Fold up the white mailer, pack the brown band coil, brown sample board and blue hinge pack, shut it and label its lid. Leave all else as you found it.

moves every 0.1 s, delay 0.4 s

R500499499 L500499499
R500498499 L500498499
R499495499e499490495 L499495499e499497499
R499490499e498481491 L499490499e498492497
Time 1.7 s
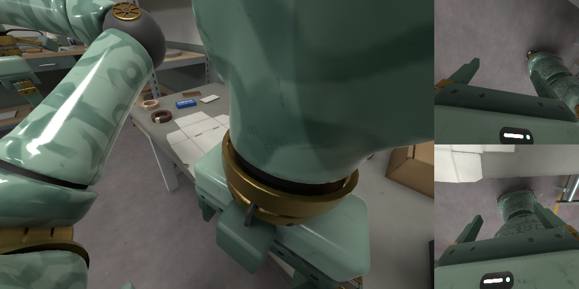C540 R506554263500600500580501439110e576510245 L392545329500600500580500440110e463506322 E537539

R499484498e497475489 L498484498e497488496
R499481498501500500500e497474488 L499481498501500500500e498486494
R499477499e496471487 L499477499e497482493
R500473499e495469486 L500474499e497478491
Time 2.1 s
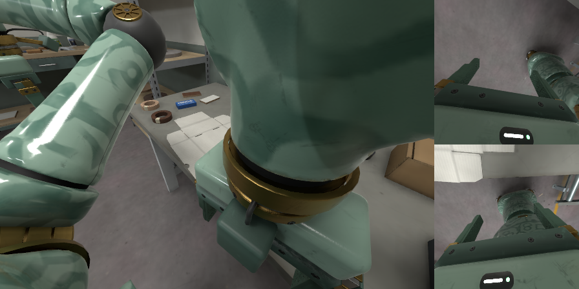C540 R507554264500600500580501440110e576510245 L393545329500600500580500440110e463507322 E537539

R500470499e494466485 L499470499500500499500e496475490
R500473499e494469486 L500472498e497477491
R500478500e495474489 L500478499e498481492
R500479500e495476490 L500480500e499482493
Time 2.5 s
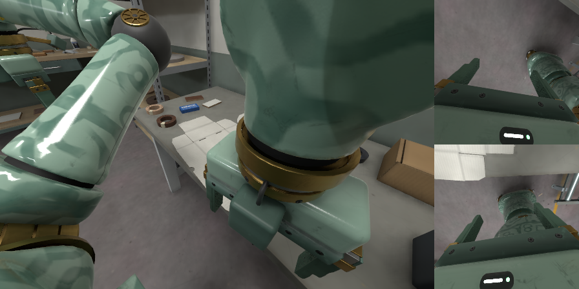C540 R509554267500600501580501440110e577507244 L395545333500600501580500440110e465509324 E537539

R499480499e495477491 L499480500e498482493
R499478499e495476491 L499478499e498481493
R500478499500500499500e495475490 L500477499e498480492
R500480500e495477491 L500480499e499482493
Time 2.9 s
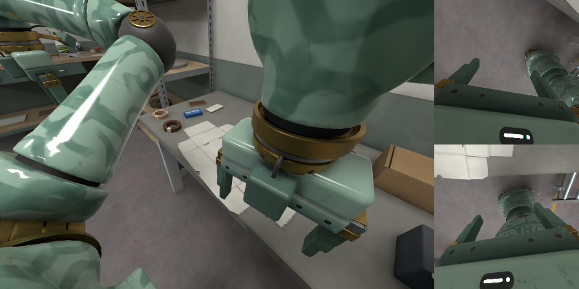C540 R513553272500600501580501440110e579504242 L399544337501600501580500440110e467509325 E537539

R500483499e496481493 L500483499e499485494
R500482500e497481493 L500482500e499485494
R500480500e497479492 L500480500e498483494
R500478500e496476491 L500478500e498481493
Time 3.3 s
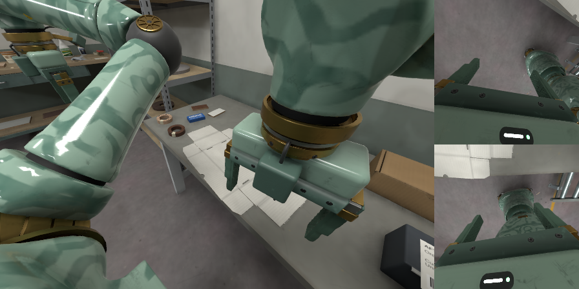C540 R515553276500600501580500440110e580503242 L401544341501600501580500440110e469510326 E537539

R500479499e496476491 L500479499e498482493
R500480499e496478492 L500480500e498482494
R500481500e497480493 L500481500e498483494
R500480500e496479493 L500480500e498482494
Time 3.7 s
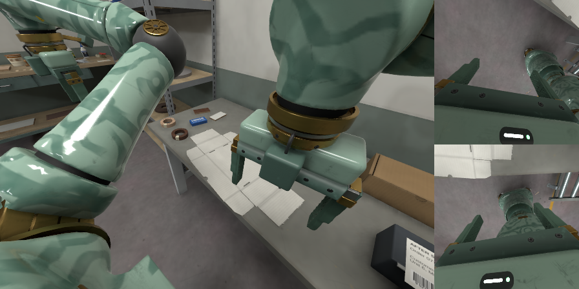C540 R518554279500600501580500440110e580503243 L404545344501600501580500440110e471512327 E537539

R500481500e496479493 L500481499e499483495
R500480499e497479493 L500480499e498483495
R500479500e497478493 L500479500e498482495
R500478500e496477493 L500478500500500501500e498480494
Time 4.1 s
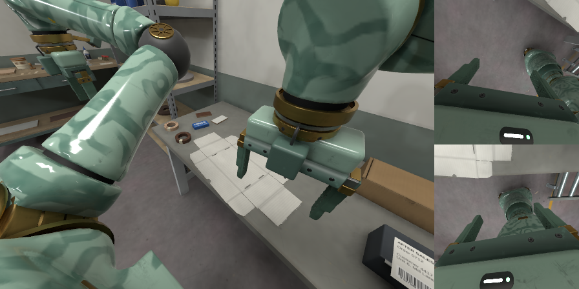C540 R521554283500600501580500440110e581501243 L407545348501600501580500440110e473512327 E537539

R500479500e496477494 L500479500e498481494
R500479500500500501500e496477494 L500478500e498481495
R500479500e496477494 L500479500e497481495
R501482500e496479495 L500482500e498484496
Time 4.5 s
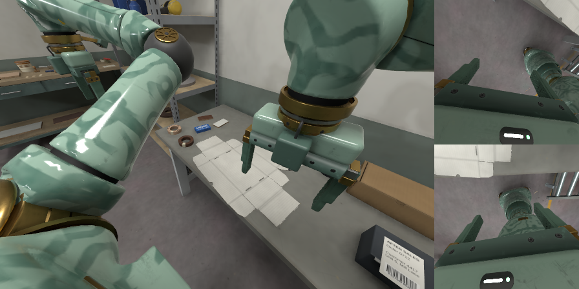C540 R523555286500600501580500440110e582502243 L409546351501600501580500440110e474515328 E537539

R501487500e497483497 L501487500e499488498
R500491500500500500500e498489499 L501491500
R500496500e499494499 L500496500
hold
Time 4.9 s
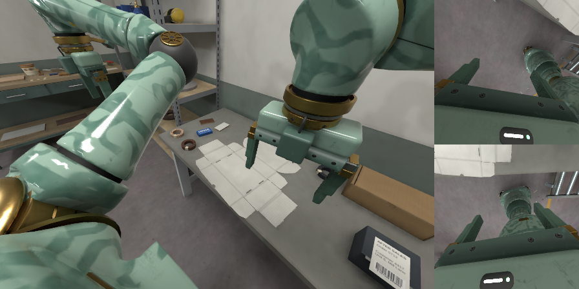C540 R526555289500600501580501440110e582502244 L411547354500600501580500440110e476516329 E537539

L500499500499500500500
hold
L500498499500500500500
hold
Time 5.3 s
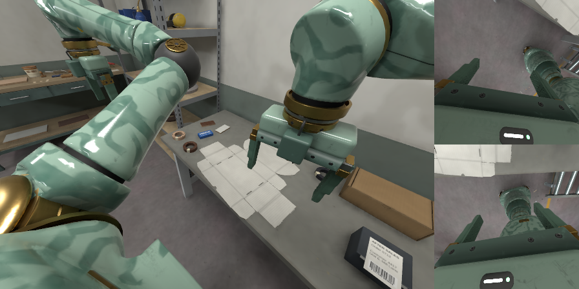C540 R527558291499600501580501440110e583502245 L413549356500600501580500440110e477517330 E537539

R499499499500500501500
R497500499499500503500
R494501498499499506500
R491502498499499510500e509508499
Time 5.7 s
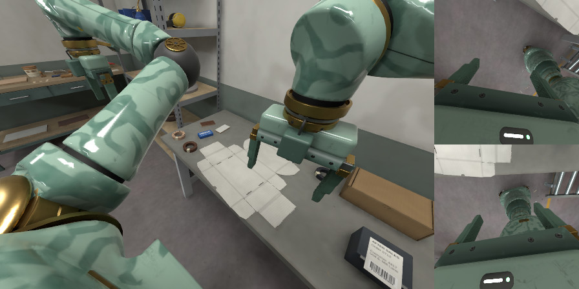C540 R527557291499600501580501440110e583502244 L413548356500600500580500440110e477517330 E537539

R487502497499499515500e512509497
R484500496498500519500e516514497
R480497496498500523500e518517497
R478494497498502527500e521520495
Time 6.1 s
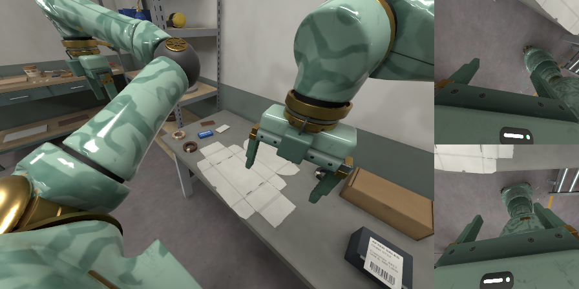C540 R525558290493600500580505440110e584503245 L413548356500600500580500440110e477517330 E537539

R477490498498504530500e524525493
R479484500497506533500e525530492
R482476504497509536500e526534490
R487470508497513539500e526536487
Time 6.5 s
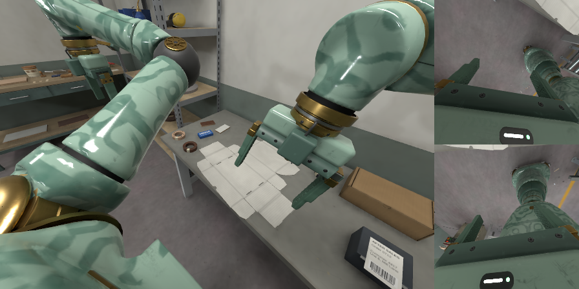C540 R518557289465594497576526440110e590508243 L413548356500600500580500440110e477517330 E537539

R495464513496517540500e526538483
R507461520494521542500e526539478
R522461528491525543500e524541475
R538467534488529542500e523543470
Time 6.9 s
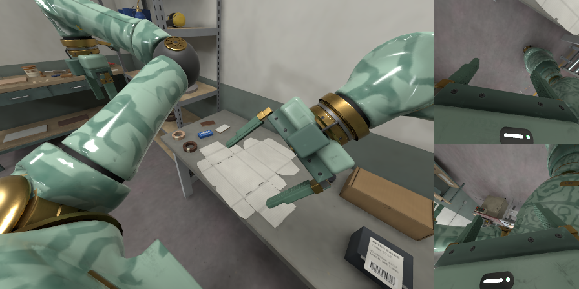C540 R510550290425567500549555432110e600520240 L413548356500600500580500440110e477517330 E537539

R555476538485533540500e520544467
R571490540482537538500e517543463
R585509538479539536500e514541459
R594531532475540534500e511538456
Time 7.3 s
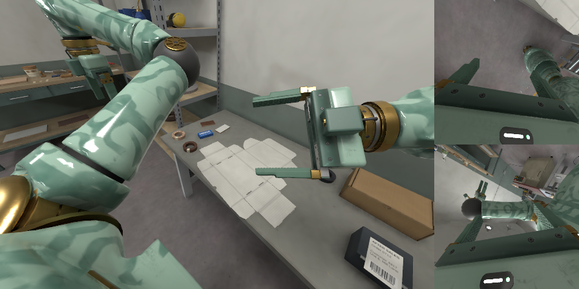C540 R515535300404516524490559420110e610535232 L413548356500600500580500440110e477517330 E537539

R599553522470540530500e508534454
R598573507466539527500e505530452
R592588489464538523500e502525450
R582597470461535520500e499519452
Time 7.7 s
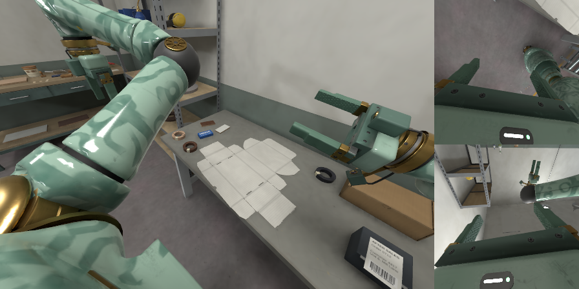C540 R545533315431483570428515432110e618552217 L413548356500600500580500440110e477517330 E537539

R568593456460532519500e498512455
R553577448463528519500e497506462
R538558444466524518500e497501469
R525546441468520516500e498498473
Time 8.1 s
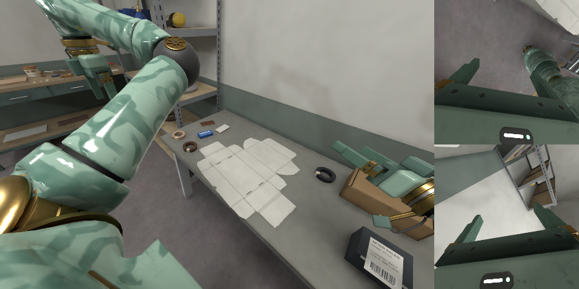C540 R588569314486515598409459493110e620565192 L413548356500600500580500440110e476517330 E537539

R516539439469516514500e498496475
R508533438470513513500e497496478
R502526438472510511500e497495480
R498520439473507509500e497495482
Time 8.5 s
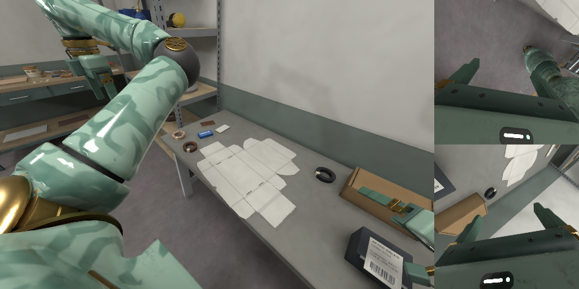C540 R605594295507555583427447542110e619567181 L413548356500600500580500440110e477517330 E537539

R495514442475505508500e497494484
R494508447478503507500e497493486
R493505453481501506500e498493488
R494502458483500505500e498494490
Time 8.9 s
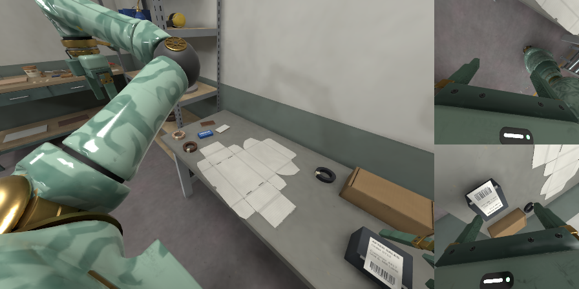C540 R608607269507585553445459573110e618565171 L413548356500600500580500440110e477517330 E537539

R495500464485500503500e498495492
R495498470488499503500e498496494
R496498477490499502500e499498496
R497498484493499502500
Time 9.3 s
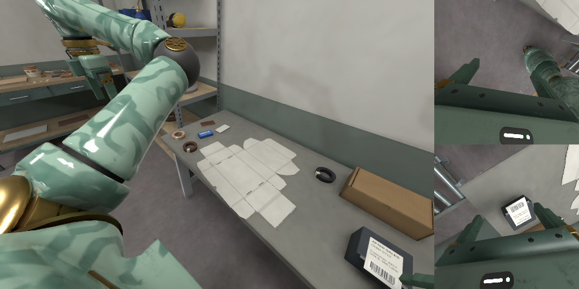C540 R605611249500597526451478584110e617562164 L413548356500600500580500440110e477517330 E537539

R499498490496499501500
R499499495
R499499498499500500500
hold
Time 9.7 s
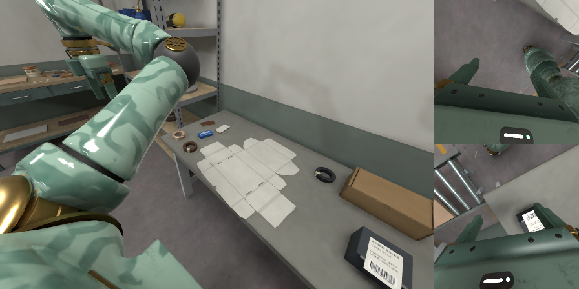C540 R604610237497599510450490586110e616560161 L413548356500600500580500440110e477517330 E537539

R500500500
hold
hold
L498500499500500501500
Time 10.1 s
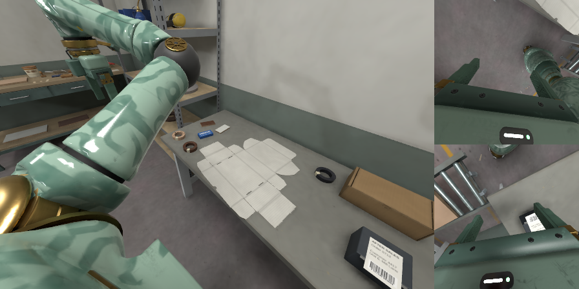C540 R603610235496600507450492586110e616559160 L413548356500600500580500440110e477517330 E537539

L495499498499501503500
L493498496498501506500
L490497495497502509500
L488496494496503511500
L486494493495503514500e504520504
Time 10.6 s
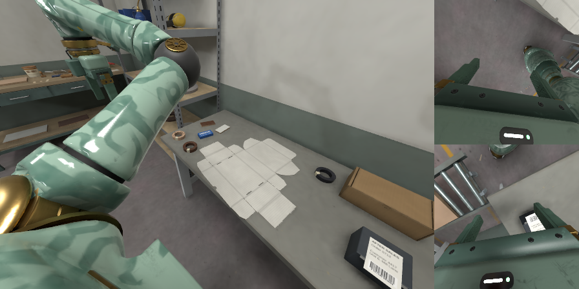C540 R603610235496600507450492586110e616559160 L412548356499600500580501439110e477517330 E537539

L485492492494503516500e503523505
L484489491493504518500e505528504
L485486491491505520500e503528504
L486481492490507523500e504533503
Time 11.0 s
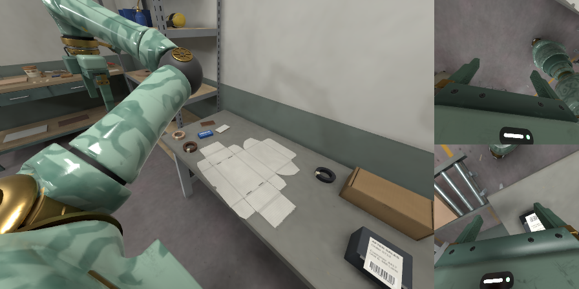C540 R603610235496600507450492586110e616560160 L408547354486599496577508437110e478521331 E537539

L488477493488507525500e503536502
L492473494487508527500e503538500
L497469496485508529500e503541498
L504466498483509531500e502545496
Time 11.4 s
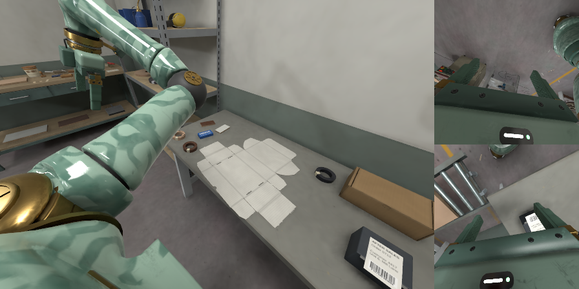C540 R603610235496600507450492586110e616559160 L402542350459590487568521430110e479531333 E537539

L513463502481510532500e500547493
L522462507480510534500e497550490
L533464511479510536500e494552487
L545467514477511537500e492554483
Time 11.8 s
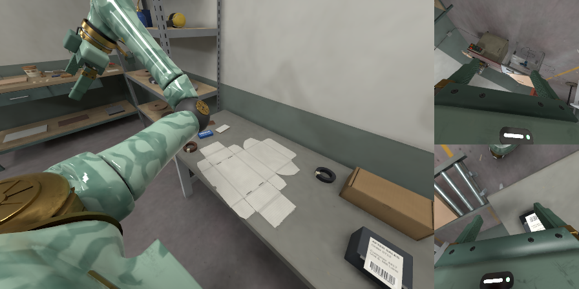C540 R603610235496600507450492586110e616559160 L399530348426563478549530418110e481547333 E537539

L558473518476511538500e490554479
L570482520475511540500e486554475
L583494522474512542500e483555470
L593508520474513543500e479553465
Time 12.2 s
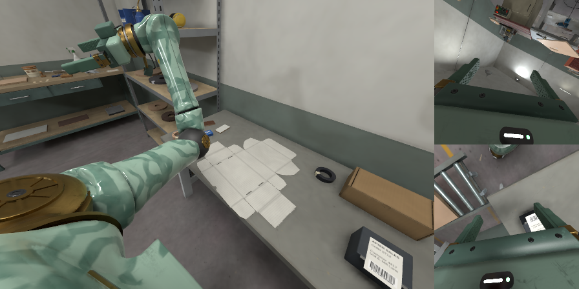C540 R603610235496600507450492586110e616559160 L411515352403513480522521405110e480567329 E537539

L602524516474513544500e476550460
L612540508475515547500e471547456
L619548499480519550500e465540457
L613542491489525549500e463527469
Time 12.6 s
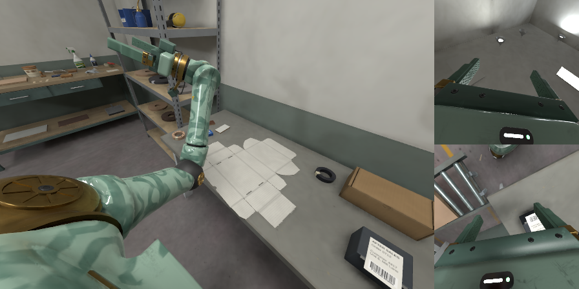C540 R603610235496600507450492586110e616559160 L442509361411454503501490400110e475589319 E537539

L602531487496530545500e464515484
L589527484498532540500e467507495
L582534481496533538500e468502500
L578545476493533538500e470500503
